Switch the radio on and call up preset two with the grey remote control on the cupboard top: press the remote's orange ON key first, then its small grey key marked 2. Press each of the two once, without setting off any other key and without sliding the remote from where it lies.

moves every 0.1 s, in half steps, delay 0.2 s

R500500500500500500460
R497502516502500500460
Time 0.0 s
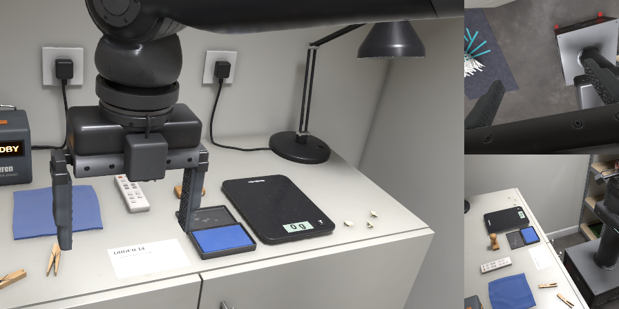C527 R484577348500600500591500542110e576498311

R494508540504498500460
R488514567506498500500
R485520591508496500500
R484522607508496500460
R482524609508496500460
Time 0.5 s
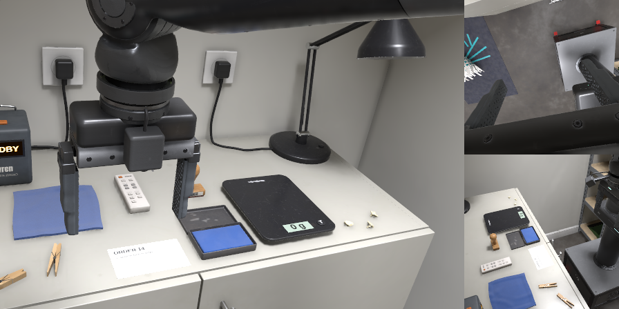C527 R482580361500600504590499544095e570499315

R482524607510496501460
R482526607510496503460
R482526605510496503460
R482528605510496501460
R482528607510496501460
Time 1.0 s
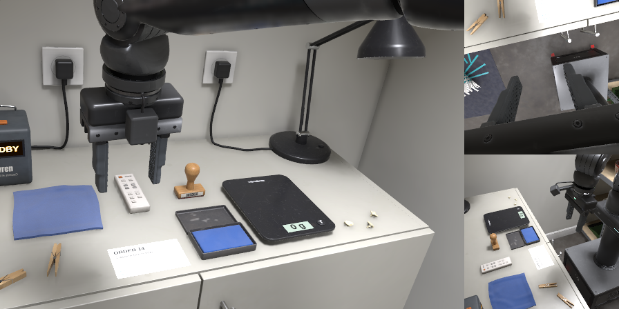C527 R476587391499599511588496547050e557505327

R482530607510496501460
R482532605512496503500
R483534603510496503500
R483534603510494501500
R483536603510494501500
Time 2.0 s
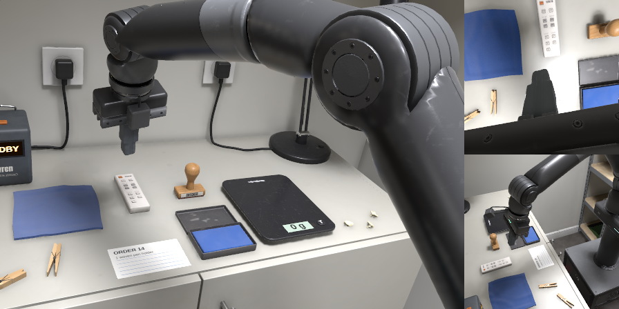C527 R467607447496596527584488553000e536531358

R483558591510496503500
R486560581508496500500
R487558563508496500500
R490548546508496502500
R493534528506498502500
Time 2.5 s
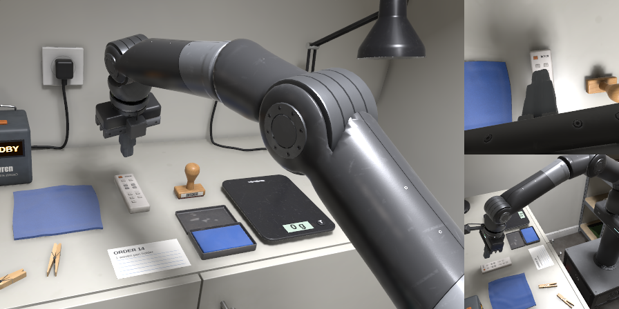C527 R463622470494594535582485555000e529552373

R495520514
R498510506
R500504502
hold
hold
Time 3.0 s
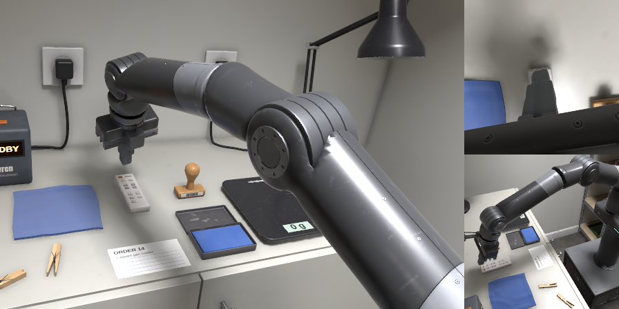C527 R461628474493593537582484555000e528557375

R500500500
R498508500
R494516500
R494520500
R496520502
R498520500
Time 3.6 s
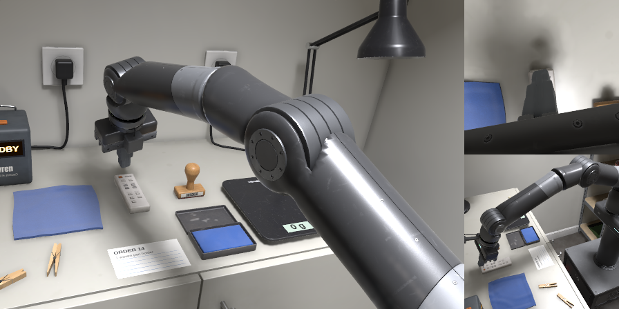C527 R461630474493593537582484555000e527559376

R500516500
R500512500
R500512500
R500510500
R500506500
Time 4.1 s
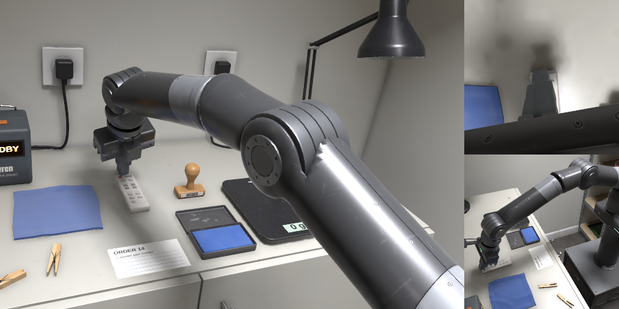C527 R460635474493593537582484555000e527560376

R500500500
R500490498
R502482494
R507476486
R518480467
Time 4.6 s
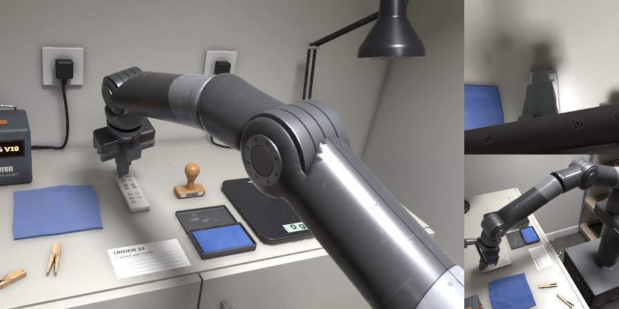C527 R461633474493593537582484555000e527559376

R529488445
R533494436
R533500438
R523506451
R514508469
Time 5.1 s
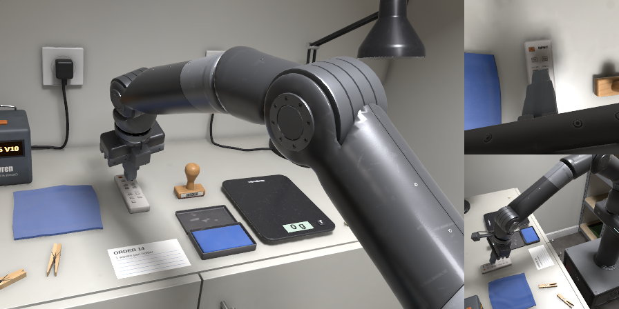C527 R468631461493592537582484555000e531541365

R509506486
R504502494
hold
hold
hold
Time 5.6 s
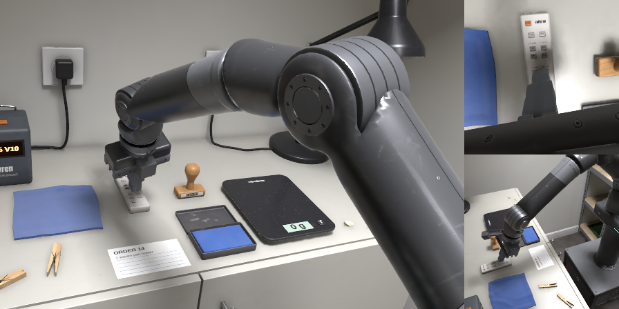C527 R470632456493593537582484555000e532537363

R500508500
R498516500
R498516500
R500512500
R502510500
hold
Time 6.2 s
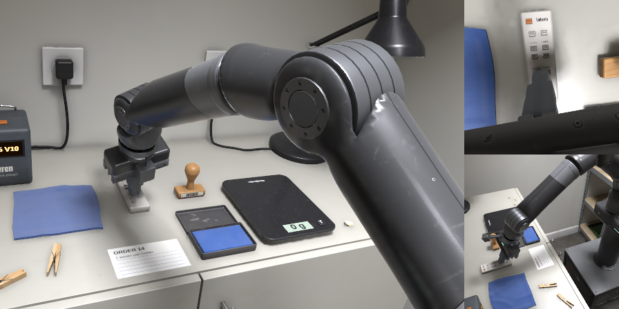C527 R469635456493593537582484555000e532539363

R502500498
R502492498
R500478500
R500468500
R500468500
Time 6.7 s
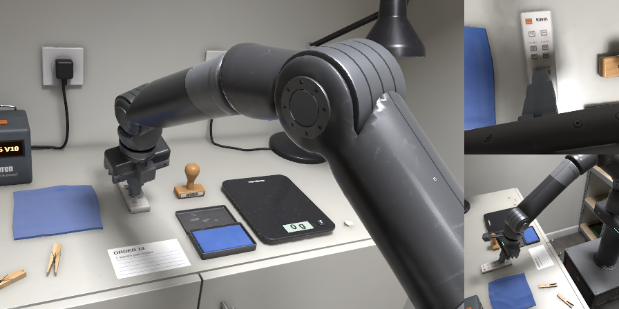C527 R470633456493593537582484555000e532538363

R500474500
R500486500
hold
hold
R500480500500500500540
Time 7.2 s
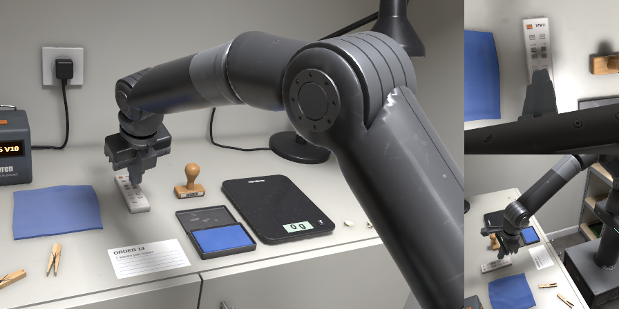C527 R470628456493593537582484555000e533536362

R502456498500500500540
R507434490500500500540
R513422483500500500540
R521420473500500500540
R528426465500500500540
R534434456500500500540
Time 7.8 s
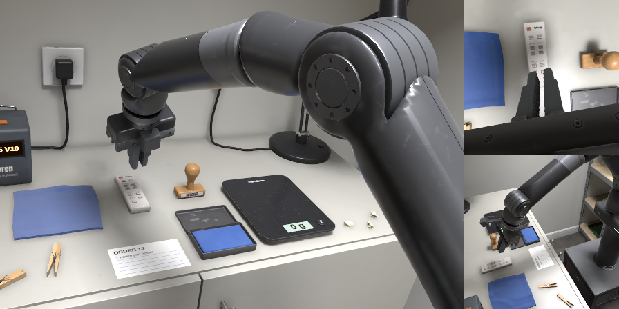C527 R472613453493593537582484555017e539527356

R539444450500500500540
R539458450500500500540
R536470456500500498540
R528480465498500498540
R519488473498500500540
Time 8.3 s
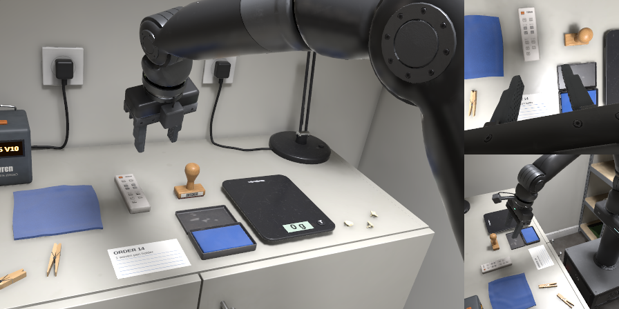C527 R481598441493592538582484555062e549514344

R511494485500500500534
R504496494
R502500498
hold
hold
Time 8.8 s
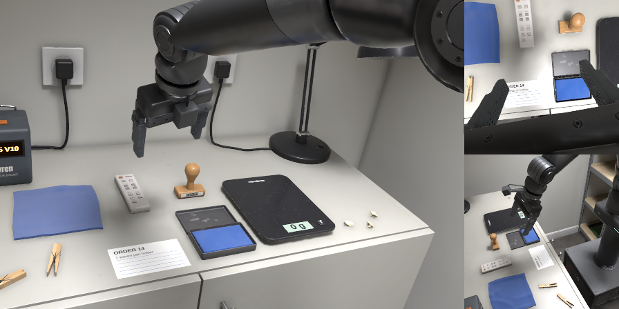C527 R485595436493592538582484556107e552511341

hold
hold
hold
hold
hold
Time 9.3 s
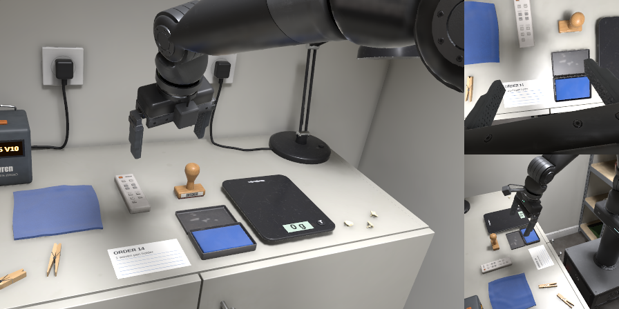C527 R485595436493592538582484555110e552511341

hold
hold
hold
hold
hold
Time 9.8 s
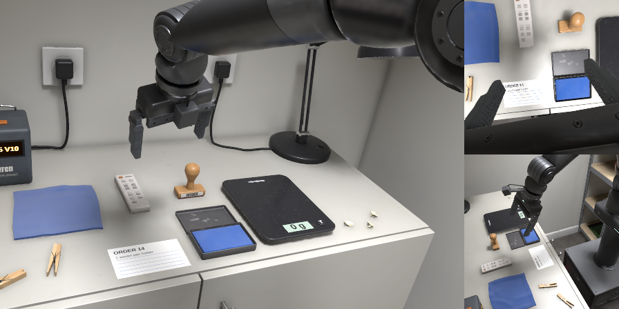C527 R485595436493592538582484555110e552511341

done
